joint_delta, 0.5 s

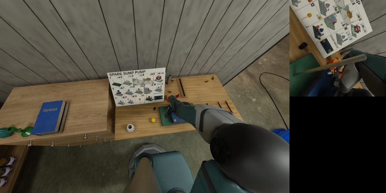R joints -75 33 122 -17 -25, 196 510 946, 28 6 -96, -9 100 3, 3, tips 18 33 107, 19 57 108, 6 44 67. Torso joints 703. Base. Head 83 62. Camera -52 237 1635, 6 47 -88, 99 -12 0

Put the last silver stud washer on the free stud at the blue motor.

R500513502485500497t500503498i501495497m500500500 B500500500
